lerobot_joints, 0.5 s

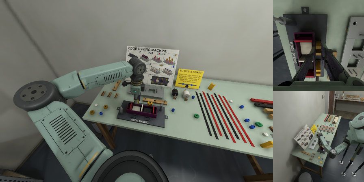R joints -50 103 85 118 76 88 -138, 642 -74 73, 0 0 -100, 94 -35 0, 15. Torso joints 618. Base. Camera 237 -12 552, 71 -11 -70, -15 -99 0
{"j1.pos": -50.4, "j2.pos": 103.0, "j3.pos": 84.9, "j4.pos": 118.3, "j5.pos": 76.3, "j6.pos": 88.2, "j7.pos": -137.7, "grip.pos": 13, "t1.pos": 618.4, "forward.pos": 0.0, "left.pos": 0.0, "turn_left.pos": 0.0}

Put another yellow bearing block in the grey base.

{"j1.pos": -50.4, "j2.pos": 103.0, "j3.pos": 84.9, "j4.pos": 118.3, "j5.pos": 76.3, "j6.pos": 88.3, "j7.pos": -137.6, "grip.pos": 25, "t1.pos": 618.4, "forward.pos": 0.0, "left.pos": 0.1, "turn_left.pos": 0.0}
